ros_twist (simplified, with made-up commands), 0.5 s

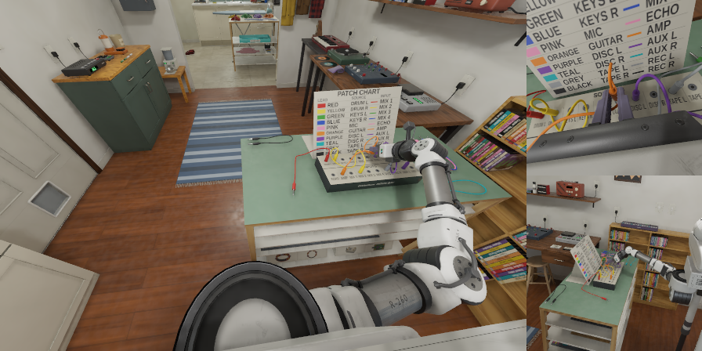R 766 -551 873, 79 1 -61, 1 -100 -1, 12. Base. Camera 248 -10 1356, 66 -8 -75, -12 -99 0

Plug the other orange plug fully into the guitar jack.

twist: {linear: {x: 0.002, y: 0.000, z: -0.019}, angular: {x: 0.00, y: 0.00, z: 0.00}}
gripper: {position: 0.000}
cmd_vel: {linear: {x: 0.000, y: 0.000}, angular: {z: 0.000}}
